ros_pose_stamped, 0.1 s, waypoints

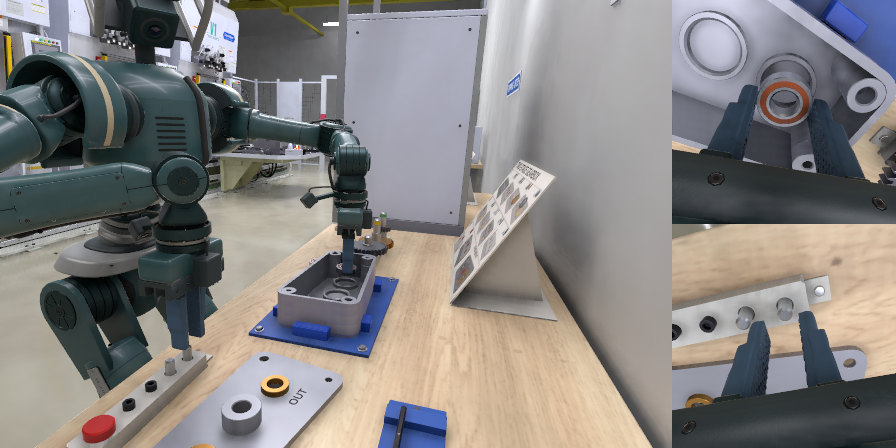R 337 -318 61, 0 0 -100, 1 100 0, 24. L 463 35 62, 0 0 -100, -26 96 0, 41. Base. Camera 655 -733 338, -27 93 -24, 96 28 3
right_pose: {position: {x: 0.3367, y: -0.3175, z: 0.0611}, orientation: {x: 0.004, y: 1.000, z: -0.002, w: 0.001}}
right_gripper: {position: 0.0243}
left_pose: {position: {x: 0.4634, y: 0.0351, z: 0.0621}, orientation: {x: -0.133, y: 0.991, z: -0.001, w: 0.000}}
left_gripper: {position: 0.0408}
base: {forward: 0.0000, left: 0.0000, turn_left: 0.000}

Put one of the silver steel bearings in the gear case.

right_pose: {position: {x: 0.3366, y: -0.3176, z: 0.0610}, orientation: {x: 0.000, y: 1.000, z: 0.000, w: 0.000}}
left_pose: {position: {x: 0.4629, y: 0.0360, z: 0.0523}, orientation: {x: -0.134, y: 0.991, z: -0.002, w: 0.001}}
left_gripper: {position: 0.0308}
base: {forward: 0.0001, left: -0.0007, turn_left: -0.001}
